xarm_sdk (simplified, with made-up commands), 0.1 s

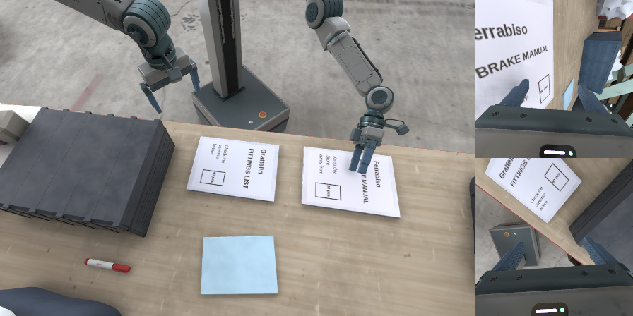R 402 -456 953, 0 0 -100, 0 -100 0, 110. L 815 -118 769, 49 -71 -50, 28 -41 87, 90. Camera 868 -562 1433, -40 23 -89, 58 81 -5
right.set_servo_cartesian([401.6, -456.4, 952.8, -179.9, 0.1, 0.1])
right.set_gripper_position(850)
left.set_servo_cartesian([814.9, -118.3, 768.8, 120.0, -0.1, 34.5])
left.set_gripper_position(695)

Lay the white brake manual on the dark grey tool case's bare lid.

right.set_servo_cartesian([401.6, -456.4, 952.6, -179.9, 0.0, 0.1])
left.set_servo_cartesian([816.7, -118.3, 760.7, 120.0, -0.1, 34.5])
